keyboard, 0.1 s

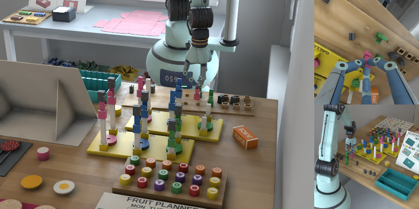R 160 757 1634, 0 100 0, 99 0 -14, 6, tips 0 -11 145, 10 5 145, -9 5 145. Base. Camera 862, 1 46 89, 100 -1 0

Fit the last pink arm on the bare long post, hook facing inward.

> a15 r14 s7 e1 x6
